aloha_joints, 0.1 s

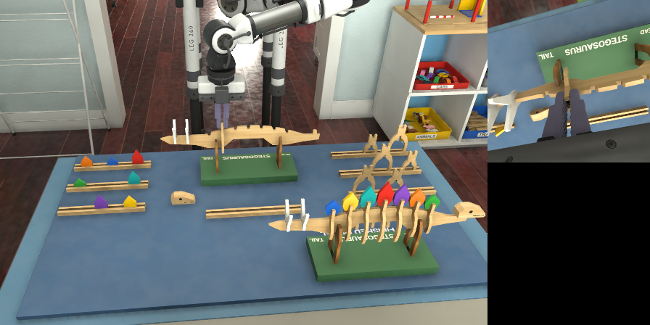R joints -53 103 94 127 82 79 107, 619 -72 174, 1 0 -100, 0 100 0, 6. Torso joints 661. Base. Camera 1569 -99 739, -81 7 -59, 8 100 1
[-0.919, 1.801, 1.638, 2.215, 1.428, 1.376, 1.864, 0.06, 0.661, 0.000, 0.000, 0.000]

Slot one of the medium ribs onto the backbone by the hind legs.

[-0.919, 1.801, 1.639, 2.216, 1.429, 1.375, 1.864, 0.18, 0.661, 0.000, 0.000, 0.000]
